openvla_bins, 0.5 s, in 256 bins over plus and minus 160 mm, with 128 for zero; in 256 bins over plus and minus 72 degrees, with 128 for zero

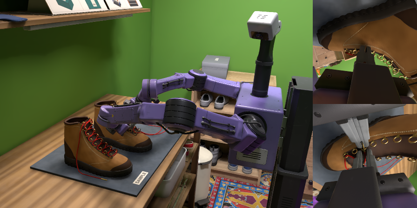R -117 91 1381, -44 74 51, -71 -63 30, 12. L -144 106 1352, 15 29 95, -71 -63 30, 3. Base. Camera 671, 4 -94 -34

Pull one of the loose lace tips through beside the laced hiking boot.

139 112 122 124 132 131 33 125 136 106 122 123 121 0 128 128 128
